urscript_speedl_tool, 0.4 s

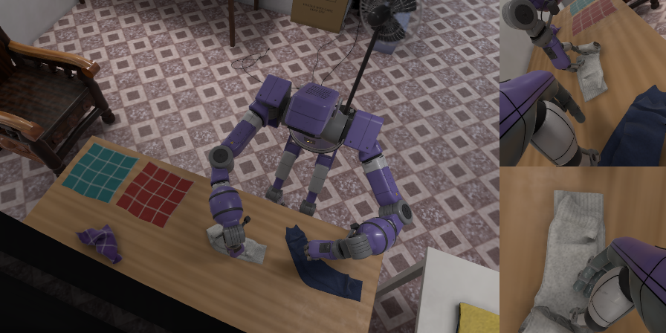R -67 1330 449, -45 72 53, 46 69 -55, 21, tips 15 29 124, 24 65 125, 7 65 125, -10 40 66. L 259 1222 361, 0 100 -1, 98 0 -18, 24, tips 15 -19 124, 15 -74 125, 7 -43 74, -10 -40 66. Base. Camera 2184, 1 86 52, 100 -1 0

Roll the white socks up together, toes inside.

speedl(in_tool([0.000, -0.001, -0.014, -0.06, -0.02, -0.01]), a=5) # right
rq_move(200) # right
set_thumb([0.000, 0.000, 0.000]) # right
set_index([0.000, 0.000, 0.000]) # right
set_middle([0.000, 0.000, 0.000]) # right
set_ring([0.000, 0.000, 0.000]) # right
speedl(in_tool([0.000, 0.000, 0.000, 0.00, 0.00, 0.00]), a=5) # left
rq_move(191) # left
set_thumb([0.000, 0.000, 0.000]) # left
set_index([0.000, 0.000, 0.000]) # left
set_middle([0.000, 0.000, 0.000]) # left
set_ring([0.000, 0.000, 0.000]) # left
set_base([0.000, 0.000, 0.000])
